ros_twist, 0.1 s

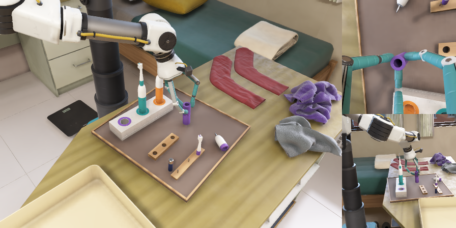R 496 -7 81, 26 27 -93, -42 -83 -36, 22, tips 0 -17 198, 16 8 198, -15 8 198. Camera 961 -552 690, -52 53 -67, 69 73 4

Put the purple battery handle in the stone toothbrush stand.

twist: {linear: {x: -0.021, y: -0.031, z: 0.186}, angular: {x: -0.08, y: 0.05, z: -0.13}}
gripper: {position: 0.007}
thumb: {thumb_x: 0.000, thumb_y: 0.000, thumb_z: 0.000}
index: {index_x: 0.000, index_y: 0.000, index_z: 0.000}
middle: {middle_x: 0.000, middle_y: 0.000, middle_z: 0.000}
